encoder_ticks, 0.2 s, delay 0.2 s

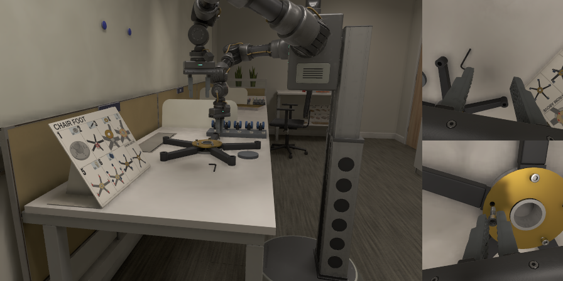R joints 88 20 -119 104 -62 -8 -149, 465 -159 105, 0 0 -100, 61 79 0, 12. L joints 122 40 -118 123 -71 16 107, 450 279 332, 0 0 -100, 89 46 0, 50. Torso joints 794. Base. Camera 142 1365 429, 23 -94 -24, -97 -24 0
3052,2270,697,3231,1344,1951,348,12,3431,2504,702,3447,1236,2231,3262,50,794,0,0,2048

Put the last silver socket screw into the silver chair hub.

3042,2261,683,3213,1354,1951,277,0,3431,2504,702,3447,1236,2231,3262,50,794,0,0,2048
